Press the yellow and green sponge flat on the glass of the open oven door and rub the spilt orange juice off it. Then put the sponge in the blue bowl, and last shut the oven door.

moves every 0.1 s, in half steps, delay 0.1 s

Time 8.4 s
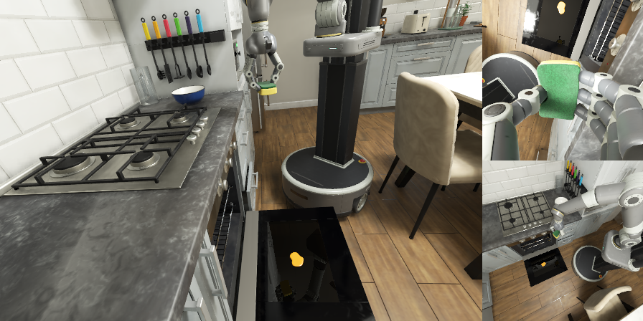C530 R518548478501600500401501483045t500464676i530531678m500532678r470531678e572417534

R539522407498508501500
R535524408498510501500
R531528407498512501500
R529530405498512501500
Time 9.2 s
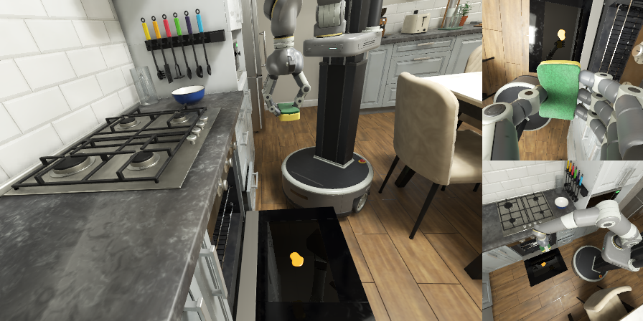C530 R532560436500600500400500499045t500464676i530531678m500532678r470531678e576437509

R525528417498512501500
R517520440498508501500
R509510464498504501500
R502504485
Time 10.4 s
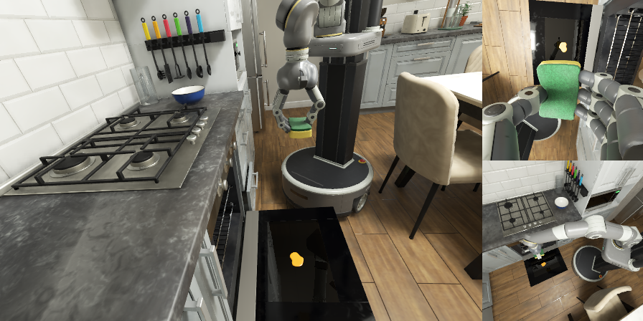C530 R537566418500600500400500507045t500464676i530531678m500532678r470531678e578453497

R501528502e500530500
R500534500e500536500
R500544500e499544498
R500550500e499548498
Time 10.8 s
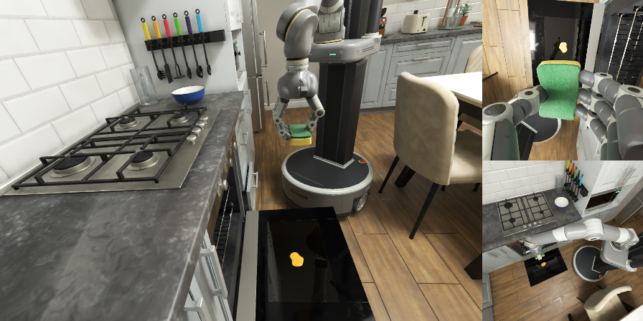C530 R537573419500600500400500507045t500464676i530531678m500532678r470531678e578459497

R500556500e499550496
R500550500e499546498
R500542500e500542500
R500538500e500540500
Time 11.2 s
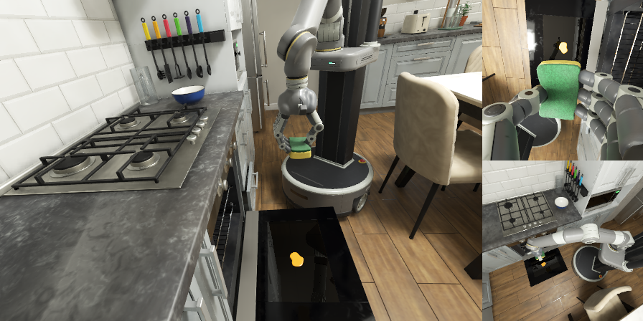C530 R537585418500600500400500507045t500464676i530531678m500532678r470531678e577470497

R501540502e500540500
R500542500e500542500
R500540500e500542500
R500540500e500542500
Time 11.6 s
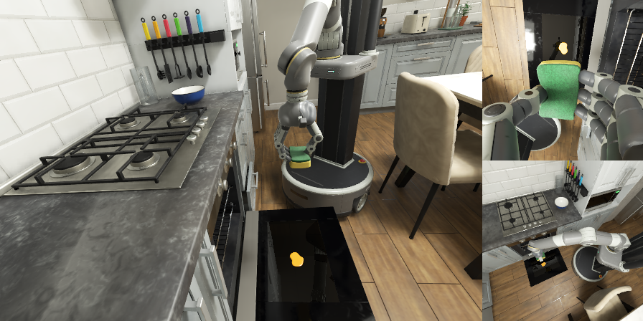C530 R537594418500600500400500507045t500464676i530531678m500532678r470531678e577479497

R500544500e500544500
R500546500e500544500
R500540500e500542500
R501540502e500542500
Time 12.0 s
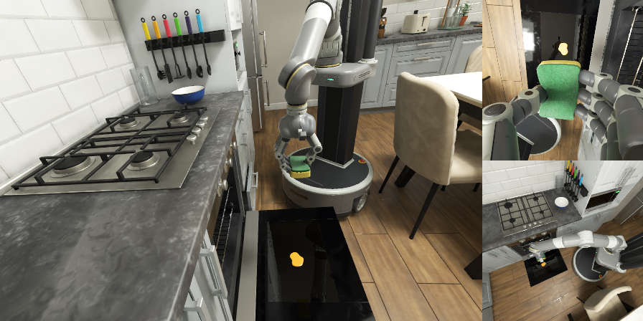C530 R537603418500600500400500507045t500464676i530531678m500532678r470531678e577488497

R500540500e500542500
R500542500e500542500
R500542500e500542500
R499544502e500544500
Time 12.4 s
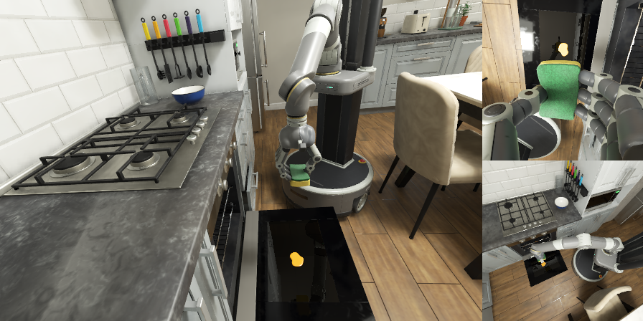C530 R537612418500600500400500507045t500464676i530531678m500532678r470531678e577498497

R498544501e500544500
R500542500e500542500
R500540500e500542500
R500542500e500542500
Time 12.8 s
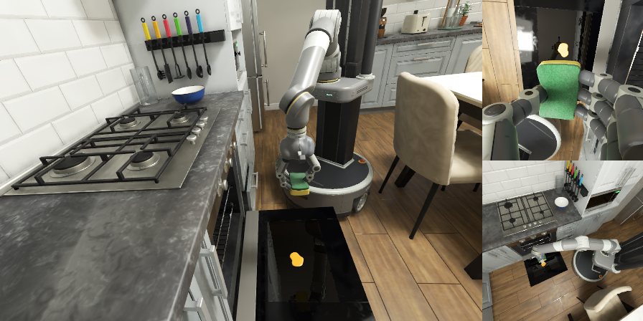C530 R537622419500600500400500507045t500464676i530531678m500532678r470531678e577507497

R500540500e500540500
R500536500e500538500
R500528500e501534502
R500522500e501528502
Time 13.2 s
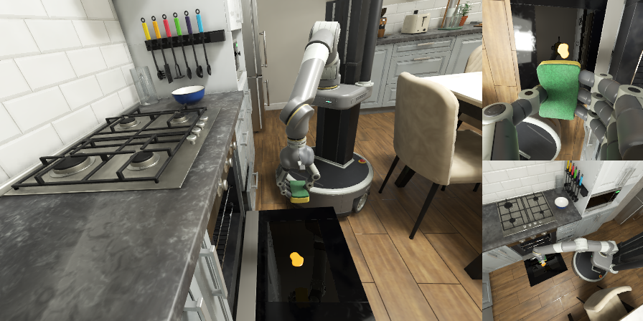C530 R537631419500600500400500507045t500464676i530531678m500532678r470531678e577516497

R501512502e501516502
Re500504500
R500500500
hold
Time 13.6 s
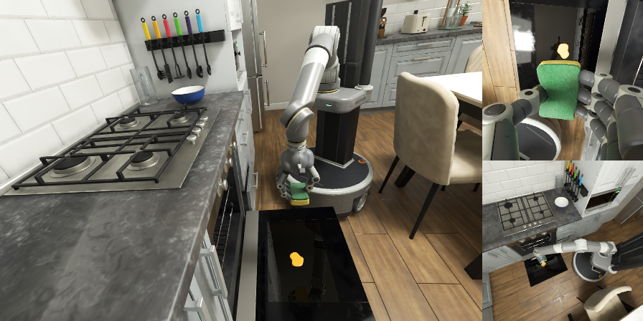C530 R537632419500600500400500507045t500464676i530531678m500532678r470531678e578520498

hold
hold
hold
R500506500e500508500
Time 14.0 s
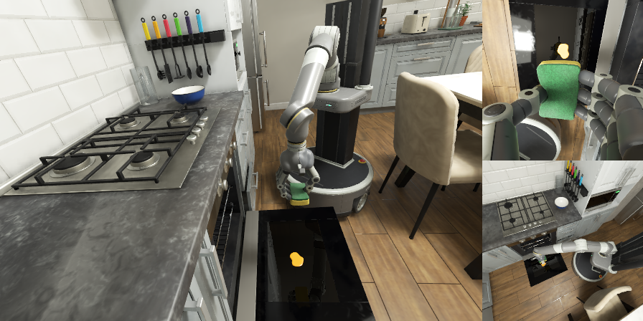C530 R537633419500600500400500507045t500464676i530531678m500532678r470531678e578520497

R500516500e500516500
R500524500e500524500
R500530500e500532500
R500538500e500540500
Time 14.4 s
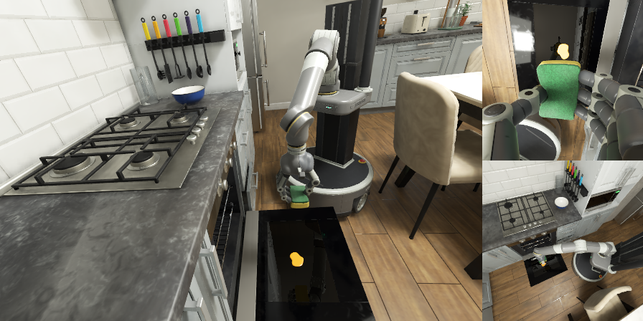C530 R537637419500600500400500507045t500464676i530531678m500532678r470531678e578523497

R500546500e499544498
R500552500e497546497
R500548500e498544499
R501544502e500542500
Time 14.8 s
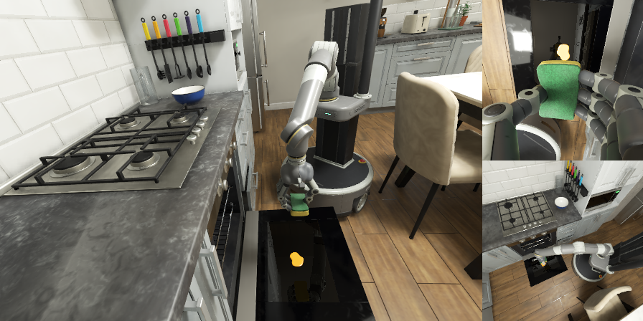C530 R537647418500600500400500507045t500464676i530531678m500532678r470531678e577533497

R501542502e500542500
R500542500e500542500
R500542500e500542500
R500542500e500544500
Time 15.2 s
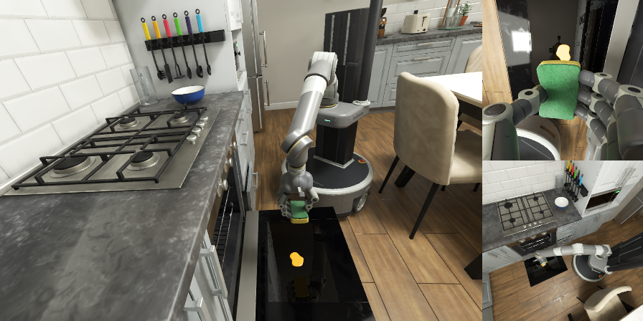C530 R537657419500600500400500507045t500464676i530531678m500532678r470531678e577542497

R500542500e500544500
R500544500e500544500
R500544500e499544498
R500542500e500542500
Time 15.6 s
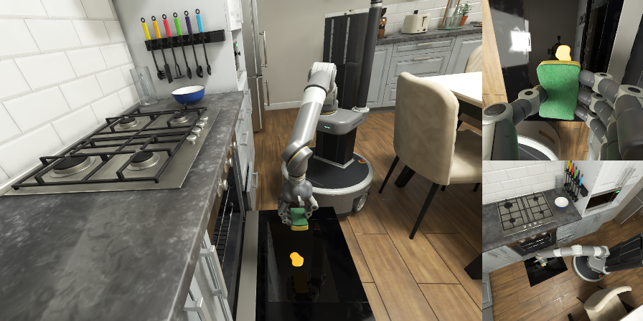C530 R537667419500600500400500507045t500464676i530531678m500532678r470531678e577552497

R500540500e500542500
R500542500e500544500
R500544500e500544500
R500542500e500542500
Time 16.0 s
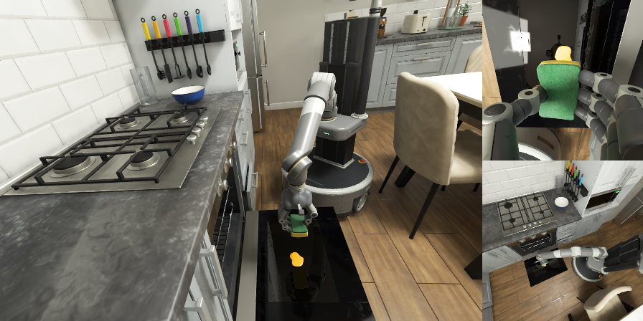C530 R537676418500600500400500507045t500464676i530531678m500532678r470531678e577561497

R500540500e500542500
R500542500e500542500
R498542501e500542500
R501542502e500542500
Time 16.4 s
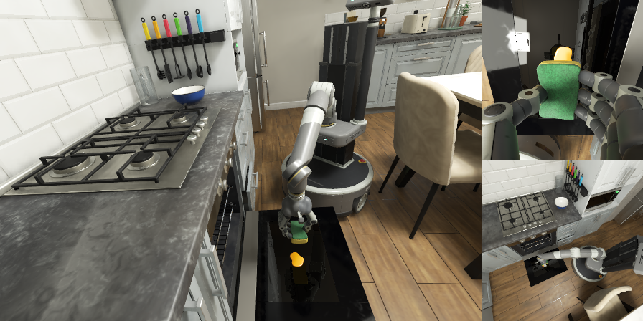C530 R537685418500600500400500507045t500464676i530531678m500532678r470531678e577571497

R500544500e500544500
R500542500e500544500
R500540500e500542500
R500534500e501538502
